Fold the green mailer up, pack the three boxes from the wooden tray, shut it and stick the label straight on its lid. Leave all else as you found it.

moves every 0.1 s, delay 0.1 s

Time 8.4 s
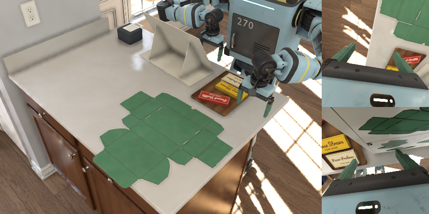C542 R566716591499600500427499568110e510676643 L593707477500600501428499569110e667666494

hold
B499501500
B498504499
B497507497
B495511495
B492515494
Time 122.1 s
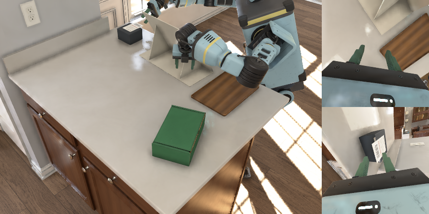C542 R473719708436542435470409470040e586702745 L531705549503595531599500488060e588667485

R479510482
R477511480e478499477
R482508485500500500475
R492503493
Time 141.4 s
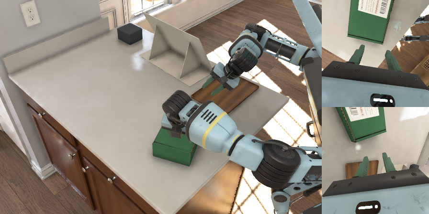C542 R552701501446582520423442529040e607672563 L521702434510595529594500465060e575658371

hold
hold
hold
hold
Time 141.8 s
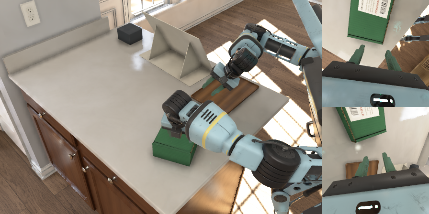C542 R552701501446582520423442529040e607672563 L521702434510595529594500465060e575658371

hold
hold
hold
hold
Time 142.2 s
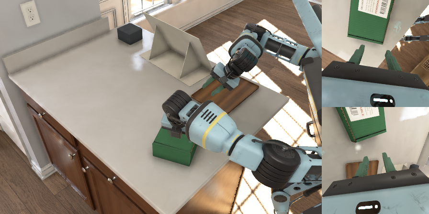C542 R552701501446582520423442529040e607672563 L521702434510595529594500465060e575658371

done
